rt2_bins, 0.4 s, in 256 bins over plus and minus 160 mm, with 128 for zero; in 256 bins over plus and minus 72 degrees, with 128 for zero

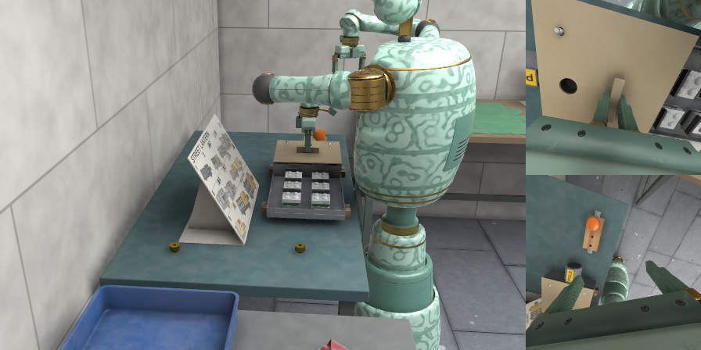R 420 -398 309, 1 0 -100, -50 -87 -1, 110. L 377 -26 119, 0 0 -100, -50 86 0, 15. Base. Camera -560 1578 792, 53 -75 -39, -82 -58 0

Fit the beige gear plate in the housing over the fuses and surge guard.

0 128 128 128 128 128 128 0 129 128 125 128 128 128 252 128 128 128
